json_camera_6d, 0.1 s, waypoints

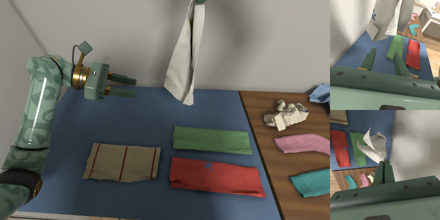R 71 -229 295, 3 39 92, -23 -89 39, 2. L -101 -68 460, 92 15 36, 11 78 -62, 44. Base. Head 0 52. Camera 1292, 0 -62 -79
{"right": {"position": [0.071, -0.229, 0.295], "rotation": [-0.973, 0.223, -0.066, -0.230, -0.893, 0.386], "gripper": 0.002}, "left": {"position": [-0.101, -0.068, 0.460], "rotation": [0.375, -0.608, -0.700, 0.115, 0.780, -0.615], "gripper": 0.044}, "base": [0.000, 0.000, 0.000], "head": [0.002, 0.907]}

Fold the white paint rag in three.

{"right": {"position": [0.071, -0.230, 0.295], "rotation": [-0.917, 0.377, -0.131, -0.398, -0.842, 0.364], "gripper": 0.004}, "left": {"position": [-0.089, -0.073, 0.452], "rotation": [0.377, -0.597, -0.709, 0.075, 0.782, -0.619], "gripper": 0.044}, "base": [0.000, 0.000, 0.000], "head": [0.002, 0.920]}
